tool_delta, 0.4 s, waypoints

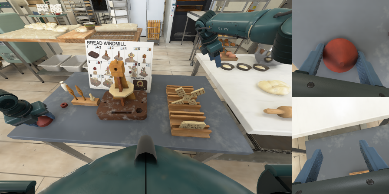R 375 244 504, 59 81 -3, -5 0 -100, 68. L -511 434 255, -16 97 20, 77 0 64, 57. Base. Head 0 46. Camera 448, 0 72 69, 100 0 0

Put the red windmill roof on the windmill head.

R500500500 L503501488500500500490 B499500500 E500499
